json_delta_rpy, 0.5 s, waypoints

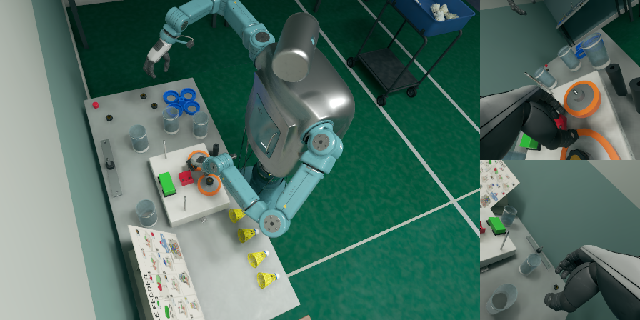R 438 -373 347, 0 0 -100, 97 26 0, 42, tips 15 18 124, 22 75 126, 4 75 125. L 396 6 130, -1 0 -100, -50 87 0, 39, tips 22 -20 124, 21 -74 125, 4 -74 125. Base. Camera 657 614 1330, -31 -42 -85, -91 40 13

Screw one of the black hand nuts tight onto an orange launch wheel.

{"right": {"position": {"x": -0.4, "y": -0.1, "z": 0.3}, "grip": 0.43, "thumb": {"thumb_x": 0.1, "thumb_y": -0.8, "thumb_z": 0.2}, "index": {"index_x": 0.0, "index_y": -0.3, "index_z": -0.2}, "middle": {"middle_x": 0.0, "middle_y": -0.2, "middle_z": -0.1}}, "left": {"position": {"x": -41.8, "y": 23.1, "z": 0.4}, "rotation": {"roll": -0.1, "pitch": -0.1, "yaw": 0.1}, "grip": 0.42, "thumb": {"thumb_x": -7.3, "thumb_y": 1.5, "thumb_z": -0.2}, "index": {"index_x": 0.1, "index_y": -0.4, "index_z": 0.0}, "middle": {"middle_x": 0.0, "middle_y": -0.1, "middle_z": 0.0}}, "base": {"forward": -0.1, "left": -0.1, "turn_left": 0.0}}
